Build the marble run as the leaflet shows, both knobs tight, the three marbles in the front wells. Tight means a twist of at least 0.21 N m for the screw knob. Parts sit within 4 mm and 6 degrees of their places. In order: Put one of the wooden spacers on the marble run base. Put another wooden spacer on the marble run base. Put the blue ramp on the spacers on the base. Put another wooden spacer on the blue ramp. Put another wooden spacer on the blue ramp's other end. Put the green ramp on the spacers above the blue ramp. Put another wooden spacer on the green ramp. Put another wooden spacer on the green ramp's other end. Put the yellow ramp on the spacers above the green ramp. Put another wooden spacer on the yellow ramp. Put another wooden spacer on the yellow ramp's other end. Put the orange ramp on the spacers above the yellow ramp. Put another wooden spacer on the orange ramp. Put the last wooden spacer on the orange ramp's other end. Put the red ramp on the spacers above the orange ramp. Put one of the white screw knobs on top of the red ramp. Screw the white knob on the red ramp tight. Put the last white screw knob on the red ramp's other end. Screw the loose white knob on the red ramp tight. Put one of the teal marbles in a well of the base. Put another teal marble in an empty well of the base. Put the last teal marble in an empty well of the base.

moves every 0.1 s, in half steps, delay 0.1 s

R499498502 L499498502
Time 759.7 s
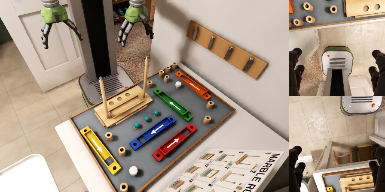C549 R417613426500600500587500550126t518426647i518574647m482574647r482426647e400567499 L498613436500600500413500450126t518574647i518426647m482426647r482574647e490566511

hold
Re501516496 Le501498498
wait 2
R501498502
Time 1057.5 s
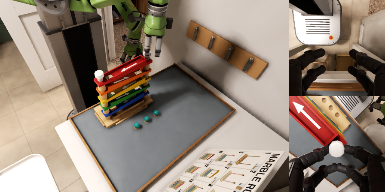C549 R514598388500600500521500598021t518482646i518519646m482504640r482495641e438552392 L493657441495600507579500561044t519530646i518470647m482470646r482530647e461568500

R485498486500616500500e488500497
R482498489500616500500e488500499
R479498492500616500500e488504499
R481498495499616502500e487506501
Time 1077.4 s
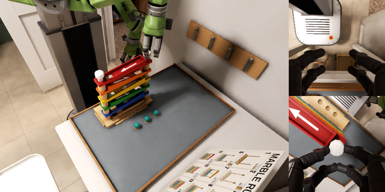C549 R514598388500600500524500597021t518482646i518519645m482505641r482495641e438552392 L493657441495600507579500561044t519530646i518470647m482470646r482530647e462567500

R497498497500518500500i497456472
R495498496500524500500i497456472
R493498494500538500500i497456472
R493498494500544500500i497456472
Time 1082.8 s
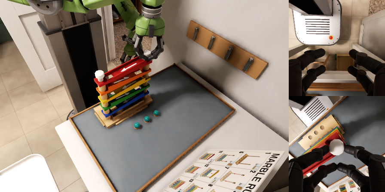C549 R509598385500600500600500504025t518479646i518521646m482507642r482493642e434552391 L493657441495600507579500561044t519530646i518470647m482470646r482530647e462567500

Rt500492500i500507500m500514503r500487503
Rt500494501i500508501m500516504r500485504
Rt500498501i500504501m500514504r500486504
Rm500509502
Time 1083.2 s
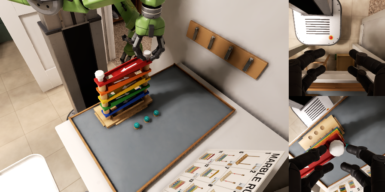C549 R509598385500600500600500504038t518473646i518527646m482517644r482483644e434552391 L493657441495600507579500561044t519530646i518470647m482470646r482530647e462567500

Ri500499500r500495501
Ri500499500m500503501r500497501
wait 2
R498498501t500505500i500496500m500496500r500504500
Rt500511500i500491500m500490500r500510500
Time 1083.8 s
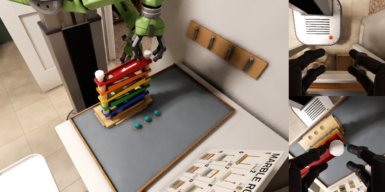C549 R509598385500600500600500504038t518474647i518527646m482527647r482473647e434552391 L493657441495600507579500561044t519530646i518470647m482470646r482530647e462567500

R498498501t500512500i500488500m500488500r500512500
Rt500506500i500489500m500490500r500507500
Rt500500499i500501500m500495500r500505500
Rt500510496i500489496m500493497r500508497
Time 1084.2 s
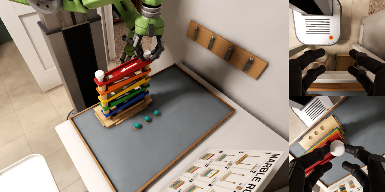C549 R509598385500600500600500504024t518481648i518521648m482516647r482484647e434552391 L493657441495600507579500561044t519530646i518470647m482470646r482530647e462567500

R498500499500502500500t500522491i500473488m500478489r500523489
R496500499500514500500t500531485i500460478m500467480r500534479e500508500
R496500501500526500500t500531483i500458476m500471481r500529481e500514500 Le499502502
R496498501500532500500t501529485i500460478m500476485r500525485
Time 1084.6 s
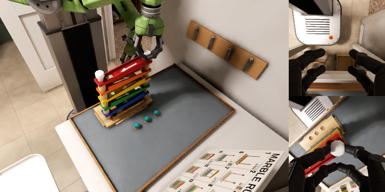C549 R509598385500600500600500500022t518483647i518521647m482505642r482495642e434553391 L493657441495600507579500561044t519530646i518470647m482470646r482530647e462567500

R496498499500532500500t501527486i500461479m500478486r500523486e498508499 Le500496500
R494500498500532500500t501526487i500462480m500479487r500522487
R496500501500532500500i500463481m500480488r500521487e498510499 Le500498500
R496500501500522500500t502525488i500464482r500520488
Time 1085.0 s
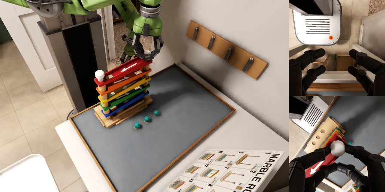C549 R508598385500600500597500478021t517483647i518521647m482505642r482495642e434555391 L493657441495600507579500561044t519530646i518470647m482470646r482530647e462567500

Rm500480489
hold
Ri499465483m500481489r500519489
Rt502519492i499473488m500485492r500515492
Rt501506498i500490497m500495498r500505498
Rt500499500i500501500m500501500r500499500
Rt500499500m500501500
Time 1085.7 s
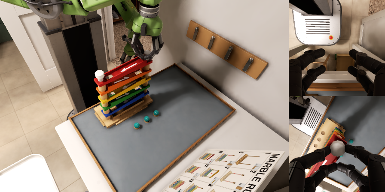C549 R508598385500600500595500469023t516483647i518521647m482506643r482494643e434555391 L493657441495600507579500561044t519530646i518470647m482470646r482530647e462567500

Rt500499500i500501500m500501500r500499500
Rt500498500i500502500m500502500r500498500
Rt501495500i500505500m500508501r500492501
Rt502490499i500509499m500515502r500485502
Rt502493500i500506500m500515503r500484503
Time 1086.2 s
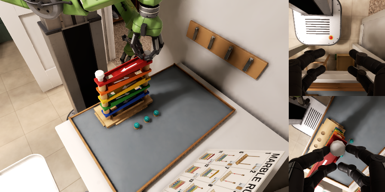C549 R507598385500600500595500469030t516479647i518525647m482510643r482491643e433555391 L493657441495600507579500561044t519530646i518470647m482470646r482530647e462567500

Rt501497500i500501500m500512503
Ri500497500r500493502
Rm500504501
hold
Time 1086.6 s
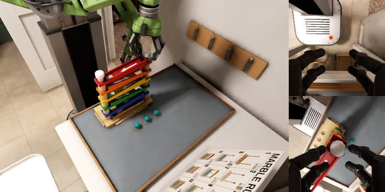C549 R507598385500600500595500468040t518473647i518528647m482525647r482475646e433555391 L493657441495600507579500561044t519530646i518470647m482470646r482530647e462567500

Rr500499500
Rr500499500
R499496498500498500500t500499500i500501500m500501500r500498500
R502482494498492499500
R507470490496482501500m500501500
R514484481491464502500
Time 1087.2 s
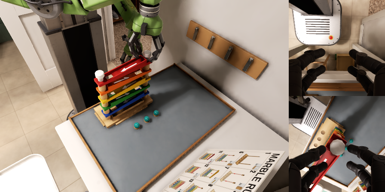C549 R508596385500600499596500471040t518472647i518528647m482527647r482473647e434555391 L493657441495600507579500561044t519530646i518470647m482470646r482530647e462567500

R519506470487448503500
R523516463485440500500
R525516463484436498500e509522496
R523518463485434496500
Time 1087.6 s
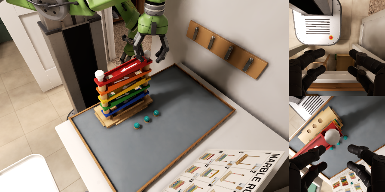C549 R512596379501600491600500505040t518472647i518528647m482528647r482472647e439557391 L493657441495600507579500561044t519530646i518470647m482470646r482530647e462567500

R521518462485436494500
R521518462484436491500
R521518462484434489500
R521518462486434490500
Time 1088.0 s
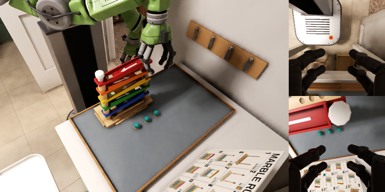C549 R518600371511598482586499551040t518472647i518528647m482528647r482472647e439564390 L493657441495600507579500561044t519530646i518470647m482470646r482530647e462567500

R519518462489436489500
R511524460490436485500
R501530459490436483500
R483540456492436483500
